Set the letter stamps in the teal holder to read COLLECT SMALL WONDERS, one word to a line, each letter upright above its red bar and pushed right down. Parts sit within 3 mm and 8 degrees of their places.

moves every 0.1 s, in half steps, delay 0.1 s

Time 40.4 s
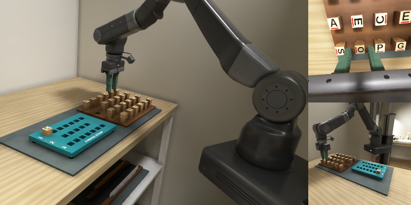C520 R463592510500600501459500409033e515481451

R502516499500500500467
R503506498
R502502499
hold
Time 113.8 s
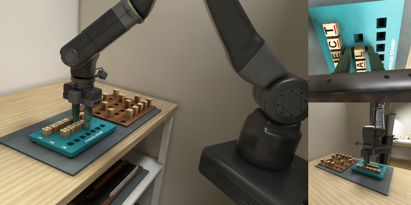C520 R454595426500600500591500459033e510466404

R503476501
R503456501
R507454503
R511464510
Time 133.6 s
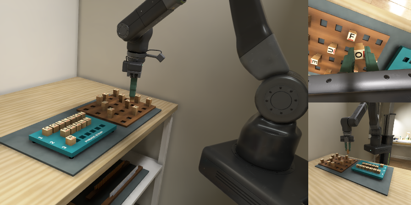C520 R488579465500600501506501400019e535451425

R444498386498440501500
R444498386498440501500
R444498386498442501500
R444498386500442500500
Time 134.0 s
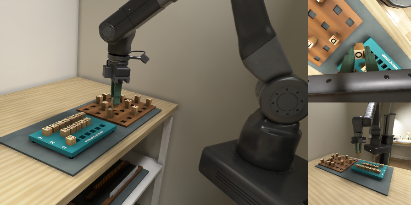C520 R475579441500600500549500413019e530451413

R444500386500442500500
R444504386498442501500
R446508392498444501500
R456516412498454501500
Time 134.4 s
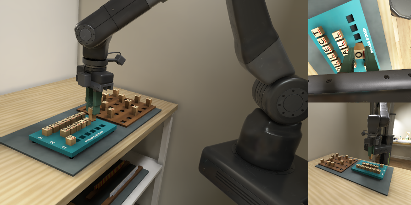C520 R463580416500600501581500441019e525453400

R469522437498468501500
R484514467498484501500
hold
R503498501
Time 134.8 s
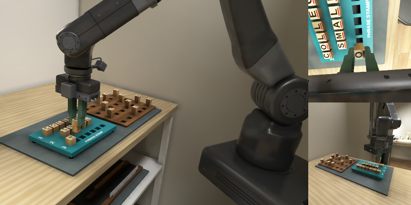C520 R457583405500600500591500459019e520457393

R503498501500500500500
R503502501
R503516501
R504528502
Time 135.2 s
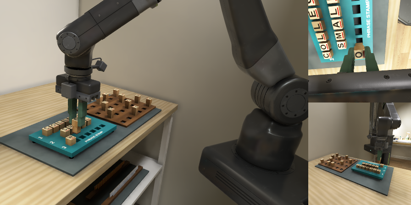C520 R457584405500600500591500459019e520457393

R503530501
R503524501
R503522501
R503520501
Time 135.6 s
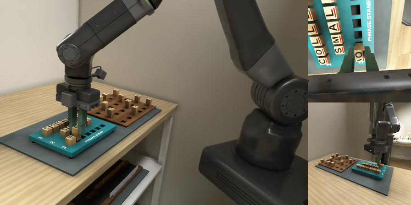C520 R457590405500600500591500459019e516460393

R503522501
R503530501
R502532499
R502528499
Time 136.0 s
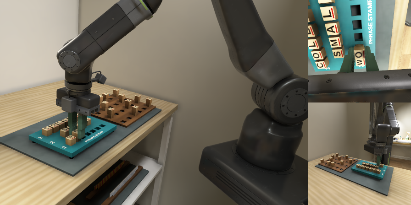C520 R457594405500600500591500459019e514462392

R504524500
R504518500
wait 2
R503508501500500500510
R502502499500500500514
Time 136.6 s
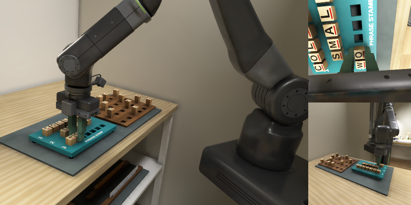C520 R457595405500600500591500459019e512464392

R502500499
hold
hold
R503492501
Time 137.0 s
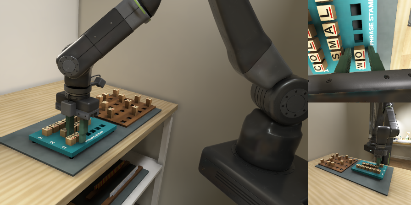C520 R457596405500600500591500459033e513464392

R503474501
R503458501
R503456505
R503464512
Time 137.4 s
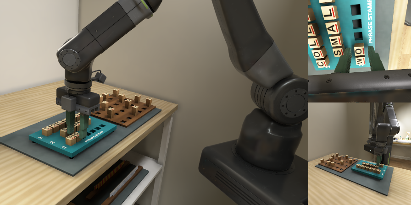C520 R457591405500600500591500459033e515461392

R505474535
R507482562
R510492593
R512498616
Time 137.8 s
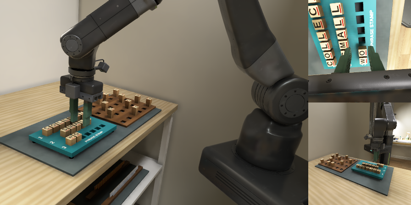C520 R458585412500600500591500459033e519458397

R514500626
R512498627
R514498626
R513500625
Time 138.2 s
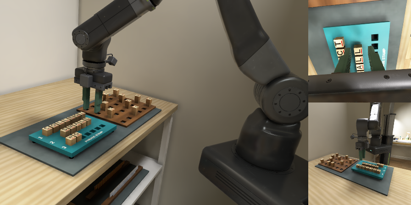C520 R460585438500600500591500459033e518459411

R514506626
R514510622
R511518600
R509522570
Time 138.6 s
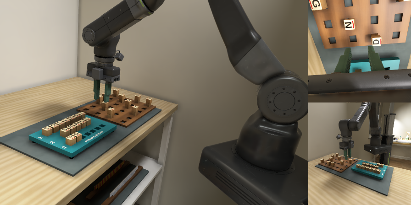C520 R462586465500600499591500459033e517464426

R505514535
R502502511
hold
hold
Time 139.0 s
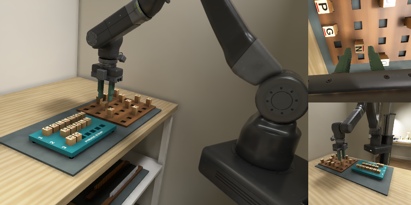C520 R463589475500600500591500459033e516468432

R502516499
R503532498
R503532498
R502518499500500500467
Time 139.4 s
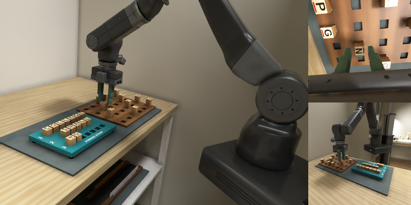C520 R463593475500600500591500459033e515470432

R502508499
hold
hold
hold
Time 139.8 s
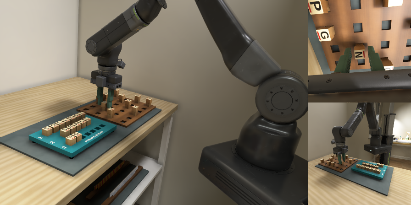C520 R463596475500600500591500459032e513471433

hold
R503494501
R503476501
R502456499
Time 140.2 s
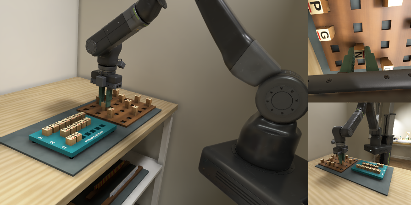C520 R463595475500600500591500459019e513471433

R502438496
R502432489
R500444467
R498464442
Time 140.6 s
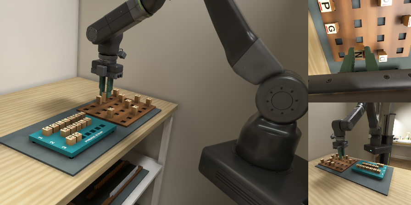C520 R463584474500600500591500459019e518465430

R497482414
R496492393
R495498385
R496498382
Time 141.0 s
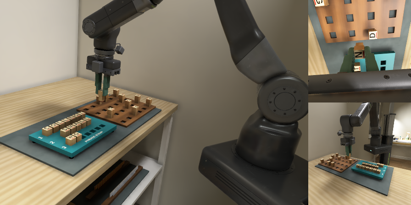C520 R462579457500600500591500459019e521459420

R495498385
R495498385
R495504385
R497510388
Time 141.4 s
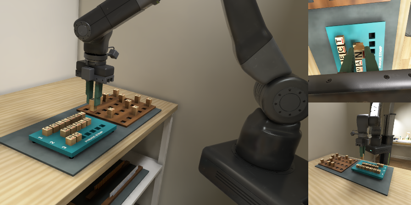C520 R461579432500600500591500459019e522456406

R499516408
R499520435
R500514467
R501504490
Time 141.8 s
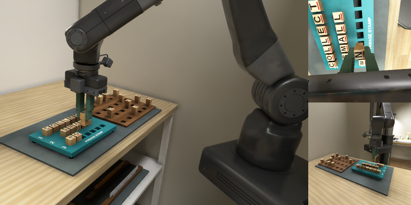C520 R460582412500600500591500459019e521456396

hold
hold
hold
hold
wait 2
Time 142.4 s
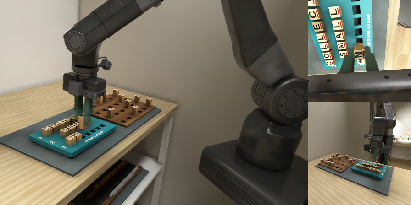C520 R459583410500600500591500459019e521456396

hold
R501514502
R501530502
R500532500
R503526501
R503520501
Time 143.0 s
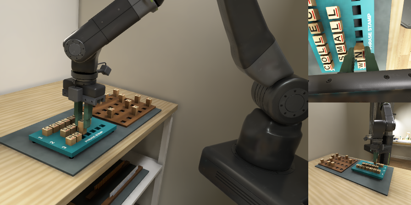C520 R459588411500600500591500459019e518459396

R503520501
R503520501
R503526501
R503528501
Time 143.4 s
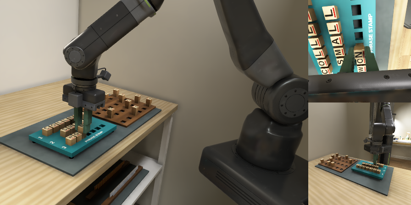C520 R459592411500600500591500459019e515461396

R503528501
R503522501
R503516501
hold
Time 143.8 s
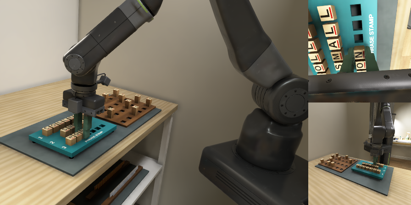C520 R459596410500600500591500459019e513463396

hold
R503508501500500500510
R503500501500500500514
hold
hold
